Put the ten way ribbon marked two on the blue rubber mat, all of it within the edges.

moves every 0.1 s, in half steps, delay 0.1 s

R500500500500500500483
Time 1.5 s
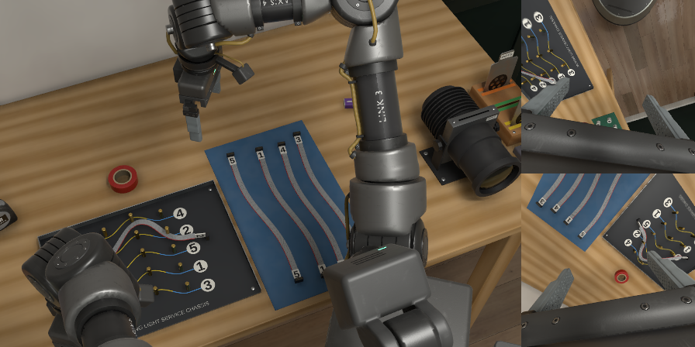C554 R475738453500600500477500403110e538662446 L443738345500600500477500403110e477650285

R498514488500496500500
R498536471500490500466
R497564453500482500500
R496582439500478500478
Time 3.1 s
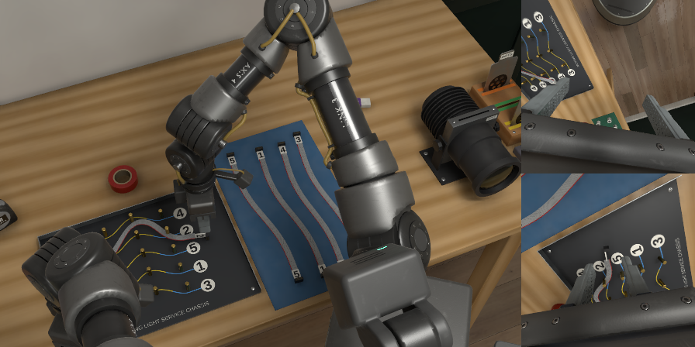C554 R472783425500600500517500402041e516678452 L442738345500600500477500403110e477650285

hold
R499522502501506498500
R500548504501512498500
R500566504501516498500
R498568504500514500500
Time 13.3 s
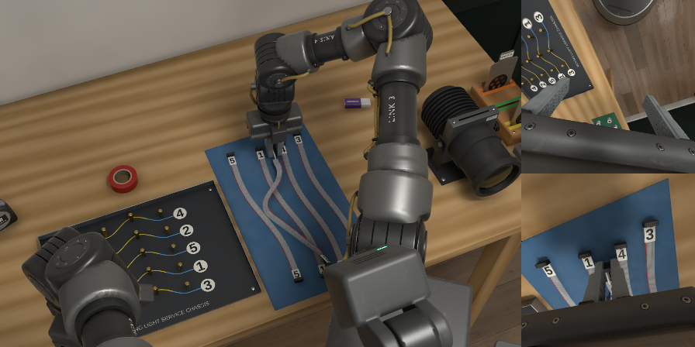C554 R507801479500600500597500525010e559700469 L443738345500600500477500403110e477650285

hold
R500500500
hold
hold
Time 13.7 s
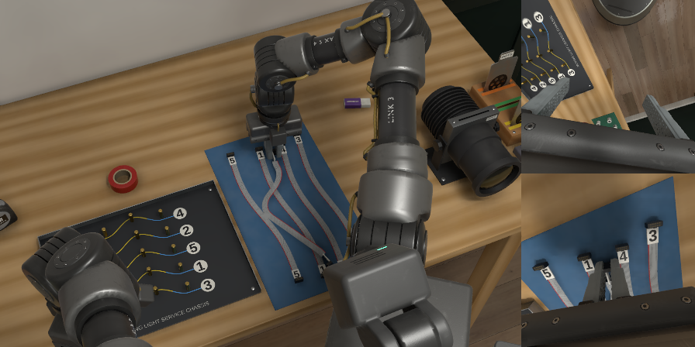C554 R506802479500600500597500525010e558701469 L442738345500600500477500403110e477650285

hold
hold
hold
hold
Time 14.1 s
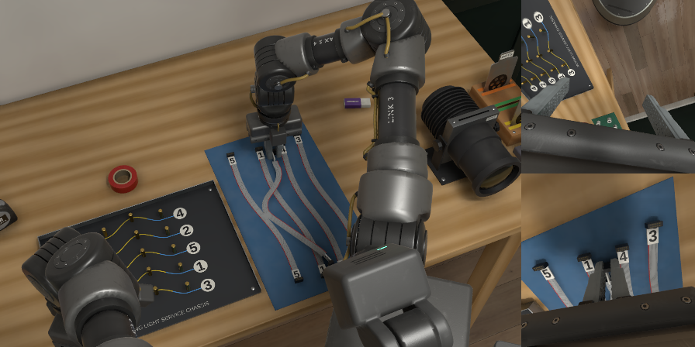C554 R506802479500600500597500525010e558701469 L442738345500600500477500403110e477650285

hold
hold
R501500498500500500511
R501494498
R502468494
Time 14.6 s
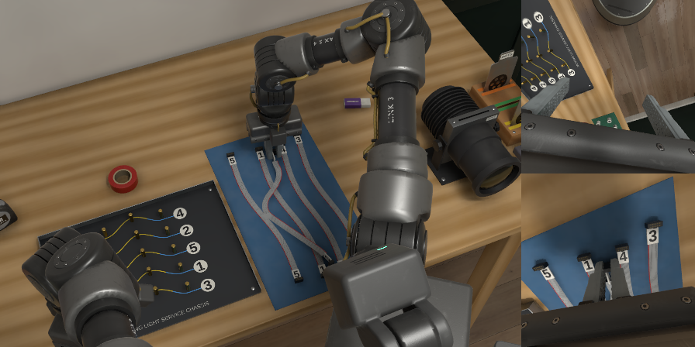C554 R506802479500600500597500525010e558701469 L442738345500600500477500403110e477650285

R505436489500500500540
R511408474500500500540
R518396458500500500540
R526394439500500500540
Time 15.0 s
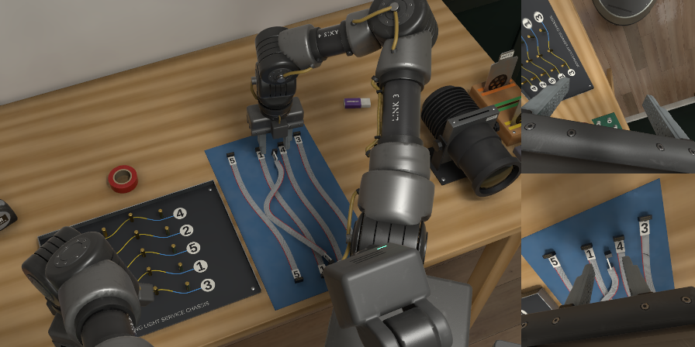C554 R507792477500600500597500525050e561694466 L442738345500600500477500403110e477650286

R534400427498500499540e547424453
R538410418498500499532
R538420416
R535432419
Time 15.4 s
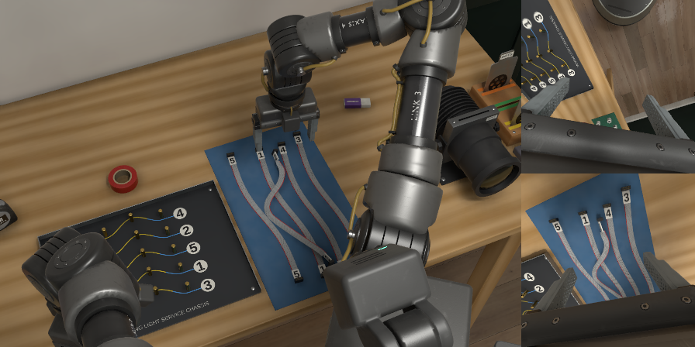C554 R513773464500600500597500525107e570680458 L443738345500600500477500403110e477650285

R532444427
R525460441
R520470454
R511484474
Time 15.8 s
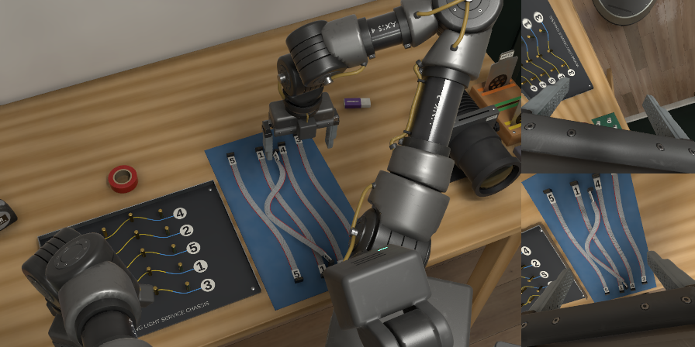C554 R519762450500600501597500525110e579672450 L443738344500600500477500403110e477650286

R505494489
hold
hold
hold
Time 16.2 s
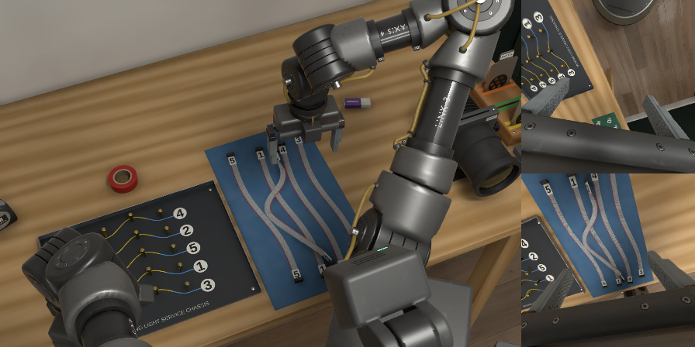C554 R520760447500600500597500525110e580671448 L443738345500600500477500403110e477650285

hold
hold
hold
hold
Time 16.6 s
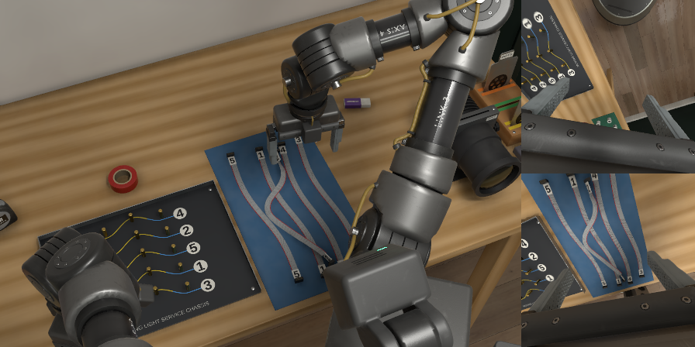C554 R520760447500600500597500525110e580671448 L443738345500600500477500403110e477650285

hold
hold
hold
hold
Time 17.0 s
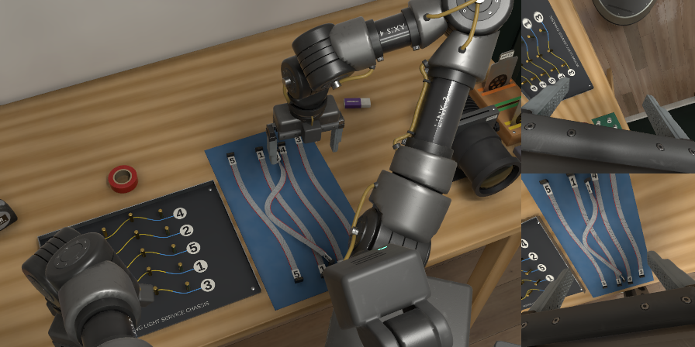C554 R520760447500600500597500525110e580671448 L442738345500600500477500403110e477650285

hold
hold
hold
hold
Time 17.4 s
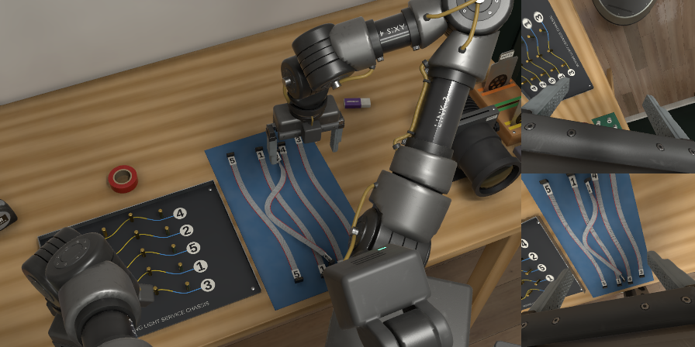C554 R520760447500600500597500525110e580671448 L442738345500600500477500403110e477650285

hold
hold
hold
hold
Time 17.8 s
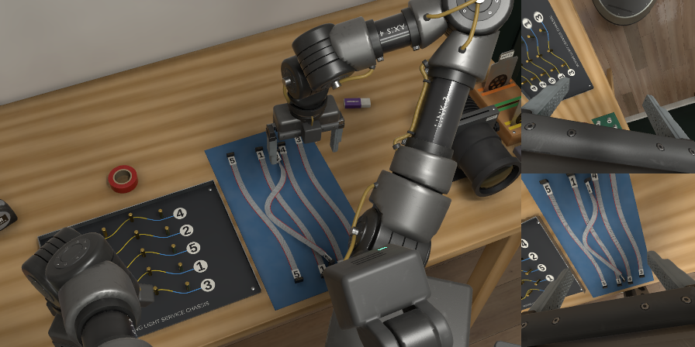C554 R520760447500600500597500525110e580671448 L442738345500600500477500403110e477650285

done
